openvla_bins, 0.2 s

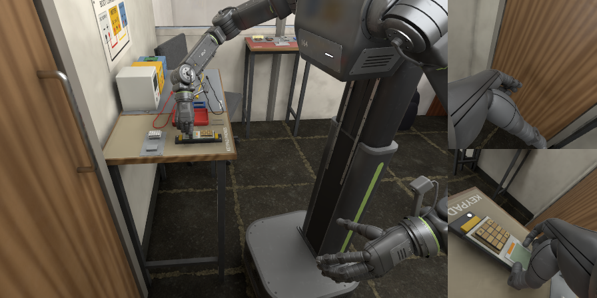R -114 -48 917, 4 82 58, 7 57 -82, 18, tips 14 18 91, 15 59 92, 5 38 53, -9 35 47, -18 35 43. L 197 167 476, -68 7 73, 60 -52 61, 81, tips 13 10 103, 18 -89 104, 3 -90 105, -11 -90 102, -24 -88 86. Base. Camera 517, 1 -81 -58

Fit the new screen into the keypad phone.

128 128 128 128 128 128 65 128 121 130 127 137 131 128 128 128 128 128 128 128 128 128 128 128 128 128 128 128 255 128 128 128 128 128 128 128 128 128 128 128 128 128 128 128 128 128 128
